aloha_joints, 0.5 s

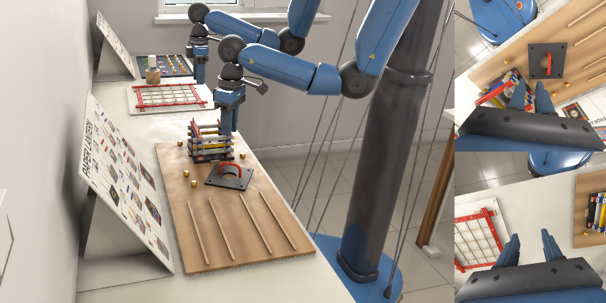R joints 19 7 104 0 -111 -19, 451 -343 169, 1 0 -100, 0 100 0, 45. L joints -27 8 97 0 -105 -15, 439 32 139, 0 0 -100, 67 74 0, 22. Torso joints 805. Base. Camera 721 1027 611, -24 -85 -47, -97 25 3
[-0.472, 0.136, 1.699, 0.001, -1.833, -0.264, 0.23, 0.333, 0.123, 1.812, 0.006, -1.931, -0.334, 0.48, 0.805, 0.000, 0.000, 0.000]

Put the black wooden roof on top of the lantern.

[-0.339, 0.091, 1.631, 0.002, -1.721, -0.183, 0.23, 0.333, 0.123, 1.812, 0.005, -1.931, -0.334, 0.48, 0.805, 0.000, 0.000, 0.000]
